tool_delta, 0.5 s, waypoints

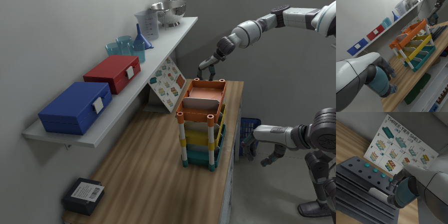R 159 771 1465, 0 100 0, -95 0 30, 13, tips 21 41 153, 33 75 155, 9 75 154. L 222 611 601, -23 97 11, 76 25 -61, 20, tips 22 -38 153, 34 -78 154, 9 -78 154. Base. Camera 883, -6 55 83, 99 12 0

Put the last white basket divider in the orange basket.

R494501514500500503501t500500500i500500500 L500500500500500500501t500500500i500500500m500500500 B500500500
